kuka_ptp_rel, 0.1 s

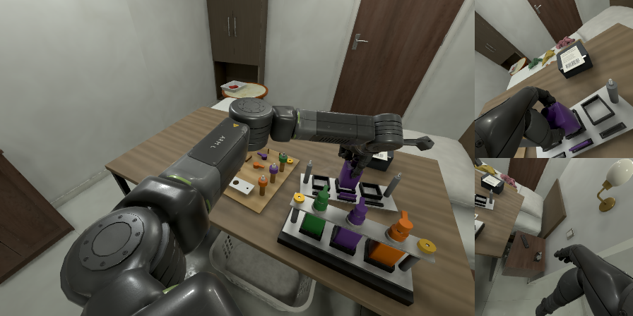R joints 14 119 16 121 107 -67 38, 365 -335 1191, 0 0 -100, 100 0 0, 96, tips 15 -12 123, 21 106 124, 4 106 125, -13 107 122, -28 104 102. L joints 94 32 -97 74 56 -81 86, 638 248 957, 0 0 -100, -77 -64 0, 42, tips 16 -20 124, 24 -76 125, 7 -77 125, -10 -43 56, -22 -42 51. Torso joints 294. Base. Head 54 37. Camera 63 69 1397, 44 65 -62, 81 -59 -3

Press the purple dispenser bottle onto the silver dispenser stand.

L: PTP_REL {A1 -0.35, A2 -0.03, A3 -0.05, A4 -0.03, A5 -0.25, A6 0.23, A7 0.21}
L: GRIP(26.8)
